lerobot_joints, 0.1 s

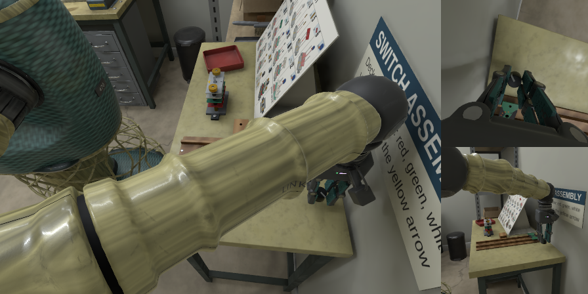R joints 122 47 54 94 -69 -78 -48, 795 -314 56, 0 0 -100, -100 7 0, 25. Torso joints 426. Camera 643 -550 521, -11 59 -80, 99 7 -8
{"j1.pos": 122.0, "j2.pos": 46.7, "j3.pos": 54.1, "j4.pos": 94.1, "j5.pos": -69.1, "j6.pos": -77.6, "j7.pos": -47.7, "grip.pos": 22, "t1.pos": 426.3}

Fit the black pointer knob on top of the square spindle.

{"j1.pos": 125.5, "j2.pos": 45.6, "j3.pos": 53.9, "j4.pos": 96.9, "j5.pos": -67.3, "j6.pos": -79.1, "j7.pos": -33.5, "grip.pos": 0, "t1.pos": 426.1}
